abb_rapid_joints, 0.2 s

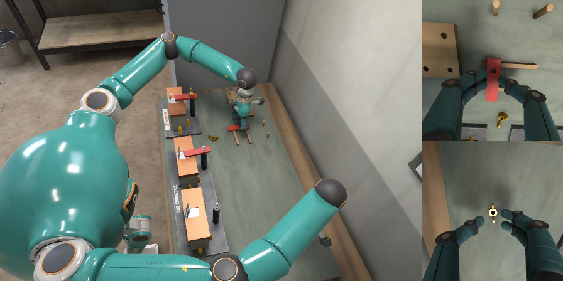R joints 122 43 -90 54 -73 90 23, 642 -143 59, -5 0 -100, -97 -23 5, 28, tips 0 -23 145, 12 22 146, -12 23 146. L joints 112 77 -84 93 -79 83 -45, 549 296 38, 0 -1 -100, 9 -100 0, 16, tips 0 18 145, 12 -16 146, -12 -16 146. Torso joints 389. Base. Camera 350 -397 854, 8 61 -79, 99 -11 1
T_ROB_R: MoveAbsJ [121.7,43.2,-89.5,54.4,-72.6,89.7,23.1], vmax, fine, tool0;
T_ROB_R: g_MoveTo 28.2;
T_ROB_R: Set_thumb [0.0,-23.0,145.2];
T_ROB_R: Set_index [11.5,22.0,146.5];
T_ROB_R: Set_middle [-11.5,22.5,146.1];
T_ROB_L: MoveAbsJ [112.3,77.3,-84.3,93.2,-78.8,83.5,-44.6], vmax, fine, tool0;
T_ROB_L: g_MoveTo 16.5;
T_ROB_L: Set_thumb [0.0,17.6,145.0];
T_ROB_L: Set_index [11.5,-15.8,146.4];
T_ROB_L: Set_middle [-11.5,-16.1,146.2];
Set_torso [388.8];
Set_base [0.0,0.0,0.0];

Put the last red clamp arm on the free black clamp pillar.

T_ROB_R: MoveAbsJ [121.7,43.3,-89.5,54.5,-72.6,89.7,23.1], vmax, fine, tool0;
T_ROB_R: Set_thumb [0.0,-23.1,145.2];
T_ROB_R: Set_index [11.5,22.1,146.4];
T_ROB_R: Set_middle [-11.5,22.7,146.1];
T_ROB_L: MoveAbsJ [114.3,77.7,-83.1,93.1,-77.7,86.3,-44.5], vmax, fine, tool0;
T_ROB_L: g_MoveTo 1.3;
T_ROB_L: Set_thumb [0.0,-2.1,136.3];
T_ROB_L: Set_index [11.5,0.1,140.5];
T_ROB_L: Set_middle [-11.5,-0.1,140.3];
Set_base [-0.1,0.2,0.0];
